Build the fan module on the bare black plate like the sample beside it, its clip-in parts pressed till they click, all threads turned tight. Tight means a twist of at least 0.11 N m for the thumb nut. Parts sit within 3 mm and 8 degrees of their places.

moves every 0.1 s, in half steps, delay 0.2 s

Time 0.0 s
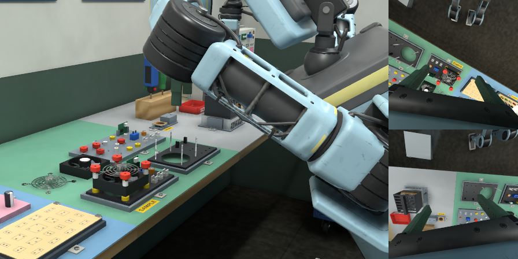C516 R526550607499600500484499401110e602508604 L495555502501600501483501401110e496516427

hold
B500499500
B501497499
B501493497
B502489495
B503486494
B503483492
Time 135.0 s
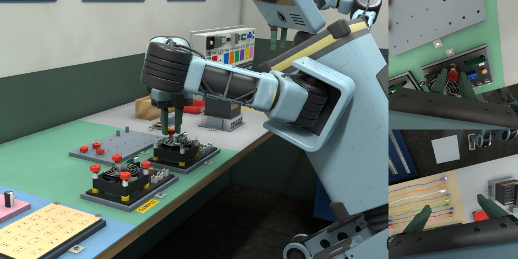C516 R582550720499600500455499411110e654508694 L486599579500600501573499568030e486537502

L500500500500380500500
L500500500500378500500e504484501
L500500500500378500500
L500500500500380500500
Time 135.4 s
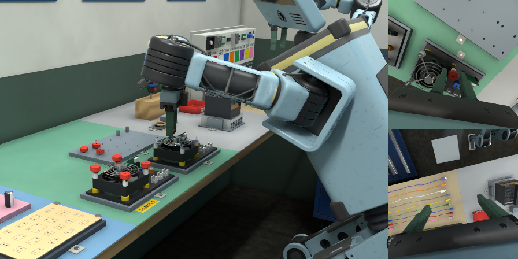C516 R582550720499600500455499411110e654508694 L486599579500600500492500600030e487535503

L500500500500396500486e504486499
L500500500500478500500
L500500500500568500500
L500500500500612500500e497512497
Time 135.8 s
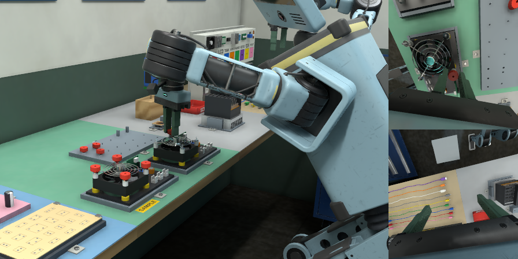C516 R582550720499600500455499411110e654508694 L486599579500600500438500578021e487532503

L500500500500620500500
L500500500500622500500
L500500500500622500500e497514497
L500500500500620500500
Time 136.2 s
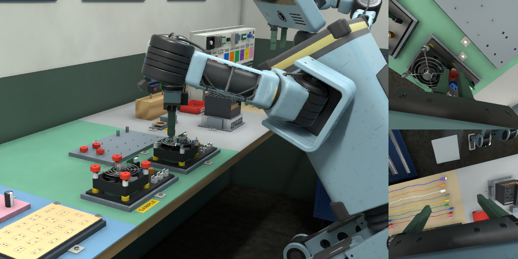C516 R582550720499600500455499411110e654508694 L486599579500600501518499598021e486536503

L500500500500620500500e498508500
L500500500500622500500
L500500500500622500500
L500500500500622500500e498510500
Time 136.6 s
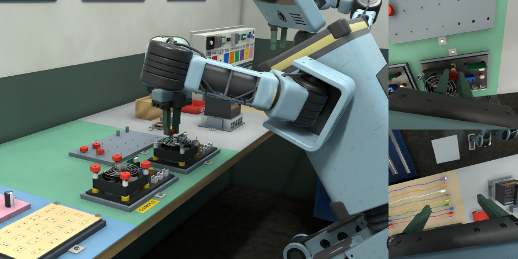C516 R582550720499600500455499411110e654508694 L486599579501600501588499547021e486538502

L500500500500622500500
L500500500500620502500
L500500500500620502500e498508500
L500500500500622500500
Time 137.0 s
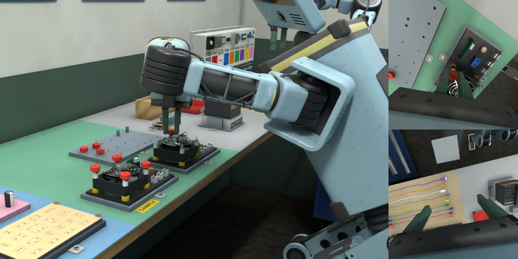C516 R582550720499600500455499411110e654509694 L486599579501600501592500461021e485541502

L500500500500622500500
L500500500500622500500e499508498
L500500500500622500500
L500500500500622500500
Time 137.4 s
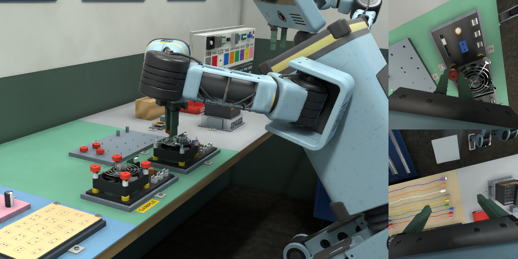C516 R582550720499600500455499411110e654508694 L486599579501600501527501404021e485543502

L500500500500620500500e498510500
L502500500500620500500
L502500500500622500500e499506504
L500500500500622500500
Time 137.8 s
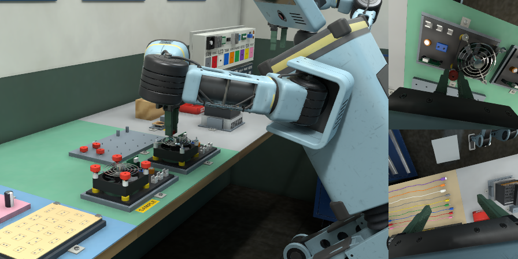C516 R582550720499600500455499411110e654508694 L486599579501600501442501419021e484545502

L500500500500612502500
L500500500500572502500e500502502
L500500500500528500500
hold
